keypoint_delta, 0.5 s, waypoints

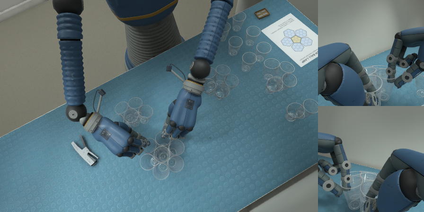R -193 1035 305, 56 83 4, 54 -33 -78, 0, tips 26 63 197, 30 87 200, 11 70 113, -19 66 100. L -97 1034 344, -49 83 -28, 2 33 94, 0, tips 27 -63 198, 30 -87 200, 11 -70 113, -18 -66 100. Camera 1134, -11 90 41, 99 12 0

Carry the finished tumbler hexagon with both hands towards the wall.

R503486500500501501500501501t500501500i500498499m500500500r500500500 L504487501501502506500499498t500498499i500502500m500500500r500500500
